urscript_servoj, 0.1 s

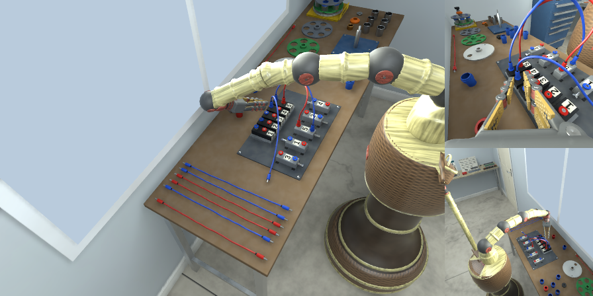R joints -4 72 14 36 -36 105 -36, 678 -119 960, -60 -61 -51, -71 70 0, 23. Torso joints 325. Base. Camera 404 933 2012, 27 -57 -78, -95 -30 -11
servoj([-0.0615, 1.2599, 0.2506, 0.6309, -0.6341, 1.8289, -0.6199])
rq_move(210)
set_torso([0.325])
set_base([0.000, 0.000, 0.0000])

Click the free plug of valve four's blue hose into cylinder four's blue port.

servoj([-0.1013, 1.1297, 0.3015, 0.7173, -0.5667, 1.7301, -0.6244])
set_base([0.000, 0.000, -0.0001])
